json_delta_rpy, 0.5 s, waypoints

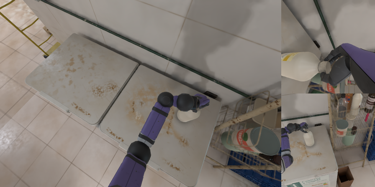R 556 -182 1167, -10 -53 -84, 98 -18 0, 32, tips 15 22 122, 24 70 123, 6 69 123, -9 31 78, -18 32 70. Base. Camera 249 28 1810, 32 18 -93, 49 -87 0

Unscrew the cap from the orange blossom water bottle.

{"arm": {"position": {"x": -0.1, "y": 0.0, "z": -0.2}, "grip": 0.18, "thumb": {"thumb_x": 0.0, "thumb_y": 2.4, "thumb_z": -1.0}, "index": {"index_x": -1.0, "index_y": -2.0, "index_z": 0.0}, "middle": {"middle_x": -0.1, "middle_y": -1.7, "middle_z": -0.4}, "ring": {"ring_x": 0.1, "ring_y": -1.6, "ring_z": -6.3}, "little": {"little_x": 0.5, "little_y": -0.2, "little_z": -4.1}}, "base": {"forward": 0.0, "left": -0.1, "turn_left": 0.0}}
